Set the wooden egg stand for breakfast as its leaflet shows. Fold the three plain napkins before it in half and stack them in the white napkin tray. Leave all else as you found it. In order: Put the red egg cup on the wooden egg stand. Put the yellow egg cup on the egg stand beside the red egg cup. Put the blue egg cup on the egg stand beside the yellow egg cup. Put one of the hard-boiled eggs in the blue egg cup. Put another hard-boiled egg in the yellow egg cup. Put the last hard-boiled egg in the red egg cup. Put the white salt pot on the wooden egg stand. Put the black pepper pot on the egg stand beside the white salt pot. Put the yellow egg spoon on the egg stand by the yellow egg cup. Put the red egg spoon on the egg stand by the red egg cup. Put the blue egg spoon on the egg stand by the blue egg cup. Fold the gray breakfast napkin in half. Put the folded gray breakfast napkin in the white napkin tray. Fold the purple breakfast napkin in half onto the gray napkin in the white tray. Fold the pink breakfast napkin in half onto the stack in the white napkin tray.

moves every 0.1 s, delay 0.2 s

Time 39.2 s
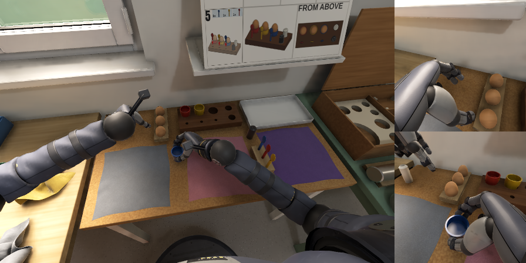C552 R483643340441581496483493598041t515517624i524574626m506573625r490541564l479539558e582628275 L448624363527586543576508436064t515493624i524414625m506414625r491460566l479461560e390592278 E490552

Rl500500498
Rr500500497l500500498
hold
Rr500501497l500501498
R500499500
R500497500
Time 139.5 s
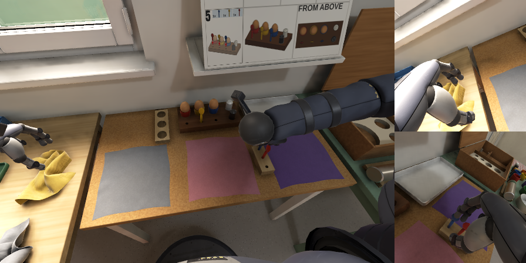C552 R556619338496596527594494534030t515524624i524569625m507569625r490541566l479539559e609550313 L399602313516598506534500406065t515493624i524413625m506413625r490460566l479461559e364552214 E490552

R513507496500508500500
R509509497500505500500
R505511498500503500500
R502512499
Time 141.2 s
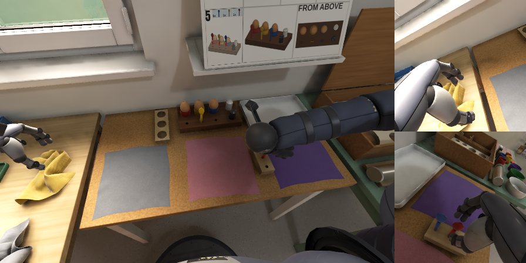C552 R564630335500596527598495519028t515525624i524568625m507568625r490541566l479539559e611556311 L399602313516598506534500406065t515493624i524413625m506413625r490460566l479461559e364552214 E490552

Rt500504500i500495500m500495500
Rt500504500i500495500m500495500
Rt500504500i500495500m500495500
Rt500504500i500495500m500495500
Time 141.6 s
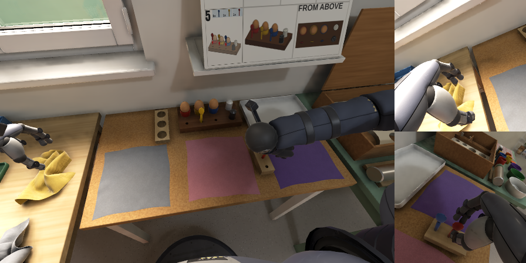C552 R564630335500596527598495519015t515531624i524562625m507561625r490541566l479539559e611556311 L399602313516598506534500406065t515493624i524413625m506413625r490460566l479461559e364552214 E490552

Rt500504500i500495500m500495500
Rt500504500i500495500m500495500
Rt500504500i500495500m499495500
Rt500501500m499497500
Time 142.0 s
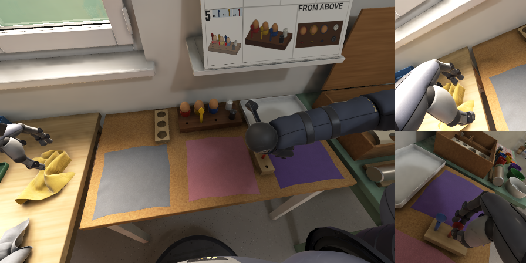C552 R564630335500596527598495519005t515535624i524556626m507555625r490541566l479539559e611556311 L399602313516598506534500406065t515493624i524413625m506413625r490460566l479461559e364552214 E490552

Rt500505498i499498499m500499499r500500499
Rt501510497i498497498m500497498r500500497l501501498
Rt501513496i498496498m500496497
Rt501511496r500500497l501501497
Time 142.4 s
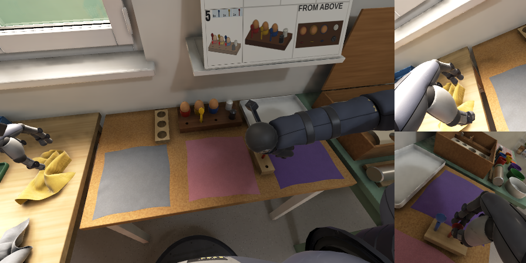C552 R564630335500596527598495519003t515536624i524554625m506554625r490541565l479539559e611556311 L399602313516598506534500406065t515493624i524413625m506413625r490460566l479461559e364552214 E490552

Ri499494498m499494497r500500497
Rr500500497l500500498
Rr500500497l500500498
hold
Rt501511497m500495498r500501497l500501498
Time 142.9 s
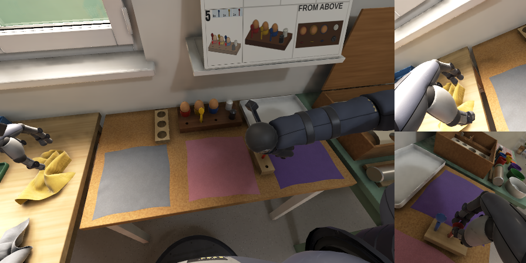C552 R564630335500596527598495519002t515537624i524554625m506554625r490541560l479540554e611556311 L399602313516598506534500406065t515493624i524413625m506413625r490460566l479461559e364552214 E490552

R500499500
R500497500r500501497l500501498
R500496500
R500494499
R500492499r499501499l500501499
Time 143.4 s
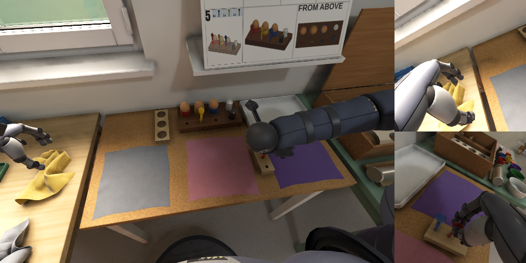C552 R564629335500596527598495519002t515537624i524554625m506554625r490542557l478541552e611555311 L399602313516598506534500406065t515493624i524413625m506413625r490460566l479461559e364552214 E490552

R500490500
R500489500
R499488500
R497488501500498500500
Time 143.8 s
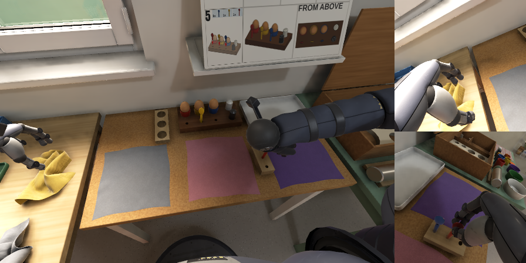C552 R564625335500596527598495519002t515537624i524554625m506554625r490542556l478542551e612553310 L399602313516598506534500406065t515493624i524413625m506413625r490460566l479461559e364552214 E490552

R494490501500496500500
R491492501500494500500
R487494502500492500500
R483496503500490500500
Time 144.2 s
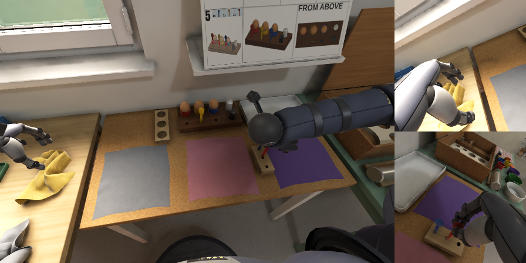C552 R562621335499596527597495523002t515537624i524554625m506554625r489542556l478542551e611551311 L399602313516598506534500406065t515493624i524413625m506413625r490460566l479461559e364552214 E490552

R481498504500488499500e487495510
R479500506501487499500e487494511
R477500507501485500500
R476500508501484499500
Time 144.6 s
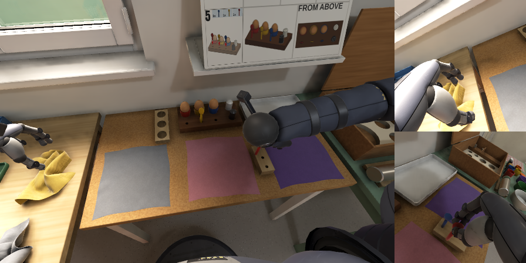C552 R554619337495596526592494539002t515537624i524554625m506554625r489542556l478542551e606550315 L399602313516598506534500406065t515493624i524413625m506413625r490460566l479461559e364552214 E490552

R476501509501484499500
R476501510501485499500
R476500510501485499500
R476500510501484499500
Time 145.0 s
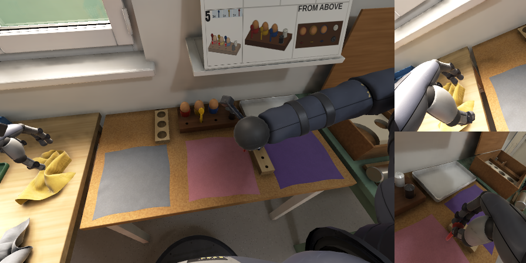C552 R543620341490596526580492559002t515537624i524554625m506554625r489542556l478542551e600549319 L399602313516598506534500406065t515493624i524413625m506413625r490460566l479461559e364552214 E490552

R476501510502484499500
R476501510502484500500
R476501510501484500500
R476501510501484499500
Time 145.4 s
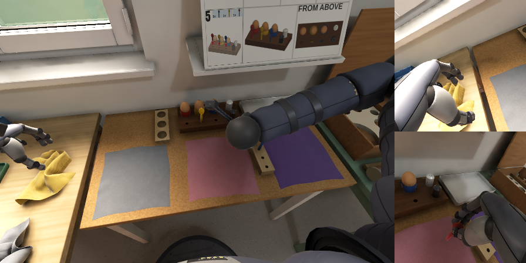C552 R532620345486596525563489577002t515537624i524554625m506554625r489542556l478542551e596548322 L399602313516598506534500406065t515493624i524413625m506413625r490460566l479461559e364552214 E490552

R475500511501485499500
R476500512501485499500
R476500513501485499500
R476500514501485500500t500510496
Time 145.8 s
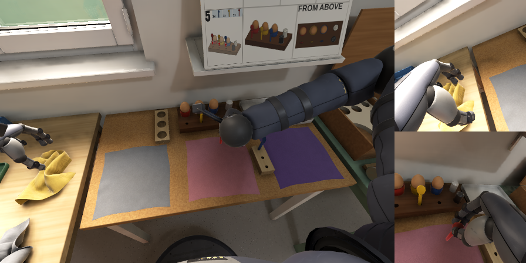C552 R521620350482596522543487589002t515537624i524554625m506554625r489542556l478542551e591546324 L399602313516598506534500406065t515493624i524413625m506413625r490460566l479461559e364552214 E490552

R475500515501486500500e489494504
R476500516501486499500
R476500517501486499500
R476500518500487500500
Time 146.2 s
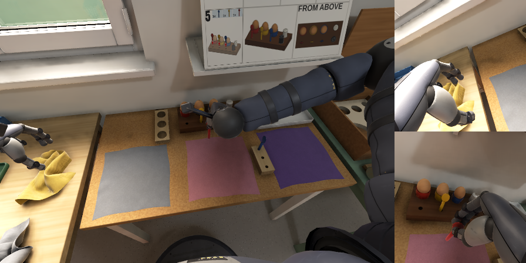C552 R510620356479596519522486596002t515537624i524554625m506554625r489542556l478542551e587544325 L399602313516598506534500406065t515493624i524413625m506413625r490460566l479461559e364552214 E490552

R477500517500487500500
R478500517501488500500
R480500517501489500500
R484500516500491500500
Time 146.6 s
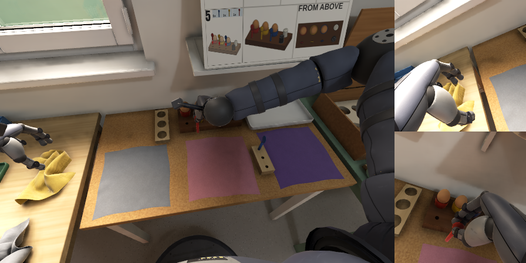C552 R499621364477596515502485599001t515537624i524554625m506554625r489542556l478542551e582543327 L399602313516598506534500406065t515493624i524413625m506413625r490460566l479461559e364552214 E490552

R488500515500494500500
R492500514500496500500
R495500512500498500500
R497500511
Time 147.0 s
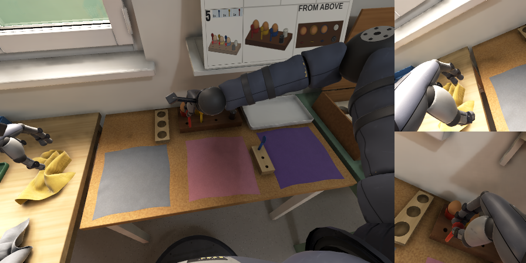C552 R492621371475596512490485598001t515537624i524554625m506554625r489542556l478542551e578543328 L399602313516598506534500406065t515493624i524413625m506413625r490460566l479461559e364552214 E490552

R498500509
R499500506
R500500504
R500500502
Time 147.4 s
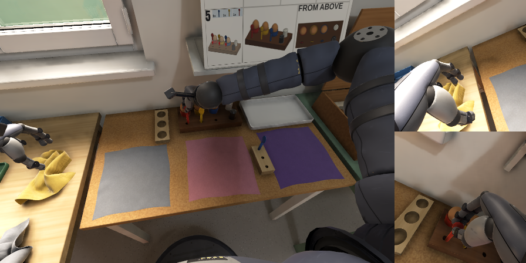C552 R491621375475596512488485598001t515537624i524554625m506554625r489542556l478542551e577544329 L399602313516598506534500406065t515493624i524413625m506413625r490460566l479461559e364552214 E490552

hold
hold
hold
R500501500500500501500
R500502501500500502500
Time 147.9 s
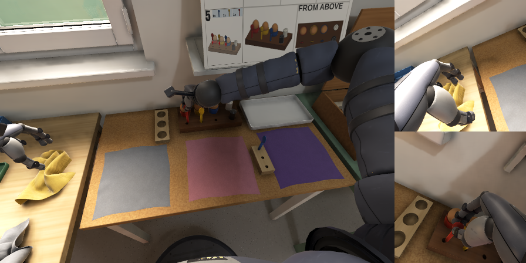C552 R491621376475596512489485598001t515537624i524554625m506554625r489542556l478542551e577544329 L399602313516598506534500406065t515493624i524413625m506413625r490460566l479461559e364552214 E490552

R500503502499500502500
R500503501499499502500
R500503501500500502500
R500504501
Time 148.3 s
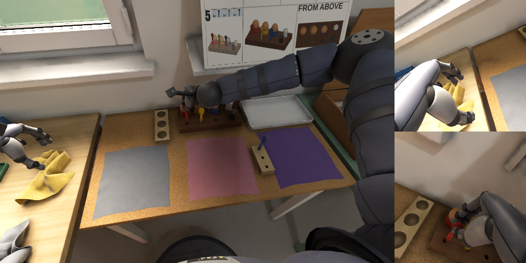C552 R490622377473596511488486598001t515537624i524554625m506554625r489542556l478542551e577545329 L399602313516598506534500406065t515493624i524413625m506413625r490460566l479461559e364552214 E490552

R500504500
R499505500t501510497m500494497
R499506500499500500500
R500506501
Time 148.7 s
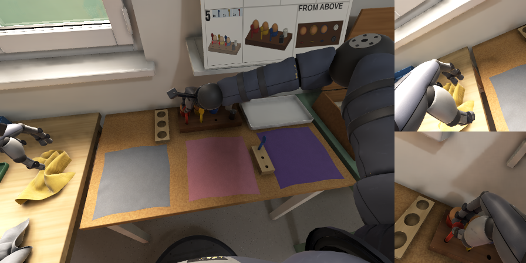C552 R490624377472595511489485598001t515537624i524554625m506554625r489542556l478542551e577547329 L399602313516598506534500406065t515493624i524413625m506413625r490460566l479461559e364552214 E490552

R500506501499500500500
R500506501
R500506501499500500500
R500506501
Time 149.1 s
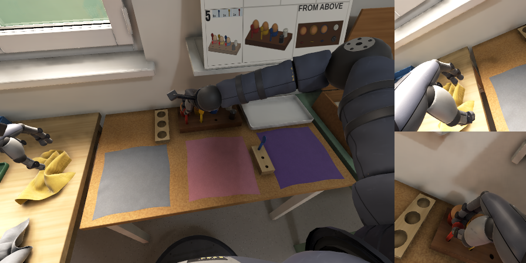C552 R490627377472595510489487599002t515537624i524554625m507554625r489542556l478542551e577549329 L399602313516598506534500406065t515493624i524413625m506413625r490460566l479461559e364552214 E490552

R500506500499500499500
R500504500
hold
hold
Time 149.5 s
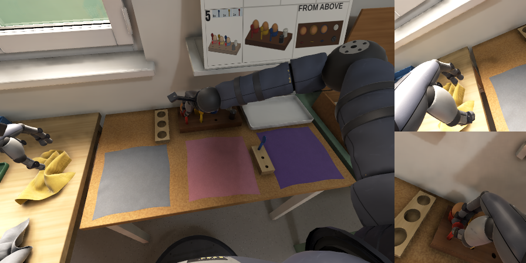C552 R490629378472596508489488599002t515537624i524554625m507554625r489542556l478542551e576550329 L399602313516598506534500406065t515493624i524413625m506413625r490460566l479461559e364552214 E490552

Rt500508498i499496499m499495498
Rt500503499i500499499m500498499
Rt500499500i500501500m500501500
Rt500498500i500502500m500502500
Rt500497500i500503500m500503500
Rt500496500i500504500m500504500
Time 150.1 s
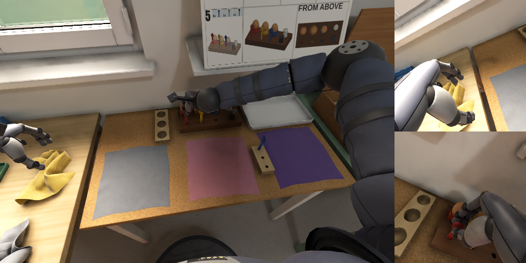C552 R490629378472596508489488599005t515535624i524555625m507555625r489542556l478542551e576550329 L399602313516598506534500406065t515493624i524413625m506413625r490460566l479461559e364552214 E490552

Rt500489500i500513500m500513500r500499502l501498503
Rt500492500r500498506l500499503
Rr500500505l500499504
Rr500500503l500499502
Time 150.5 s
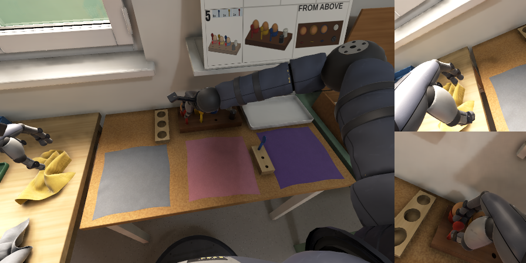C552 R490629378472596508489488599024t515526624i524566625m507566625r490541559l478541553e576550329 L399602313516598506534500406065t515493624i524413625m506413625r490460566l479461559e364552214 E490552

Rt500499500r500500502l501498504
Rr500500502
Rr500500502
Rr500500502l501500502
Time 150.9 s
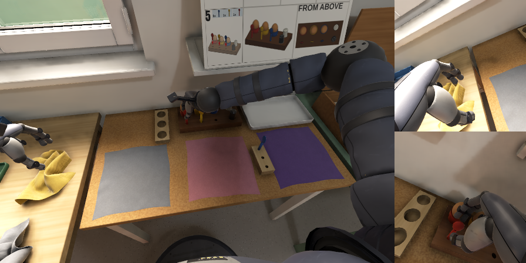C552 R490629378472596508489488599029t515525624i524569625m507569625r490541563l478539558e576550329 L399602313516598506534500406065t515493624i524413625m506413625r490460566l479461559e364552214 E490552

hold
Rr500500502l500500501
Rr500499501
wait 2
R500499500
R500497500501500500500e499496500
R500495499
R500492499502500500500
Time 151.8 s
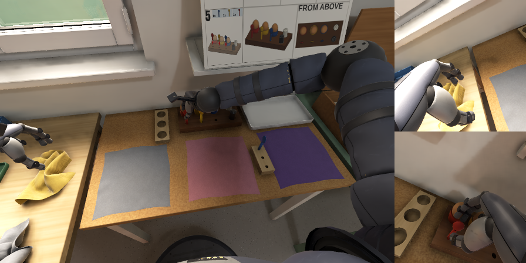C552 R490629378472596509489488599029t515525624i524569625m507569625r490540566l478539559e576549329 L399602313516598506534500406065t515493624i524413625m506413625r490460566l479461559e364552214 E490552

R501490499503500500500
R502489498504500500500
R502489496504501501500
R504489492503504501500
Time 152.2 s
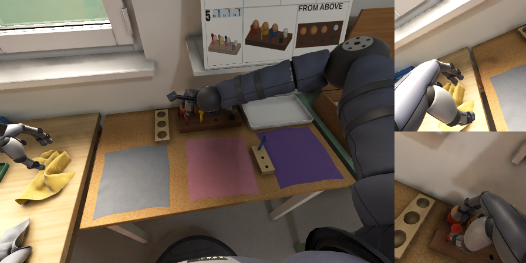C552 R490625377472595512489484598029t515525624i524569625m507569625r490540566l478539559e577547329 L399602313516598506534500406065t515493624i524413625m506413625r490460566l479461559e364552214 E490552

R506491488501506500500
R509493484500509500500
R514495482500511500500
R518497483499513500500
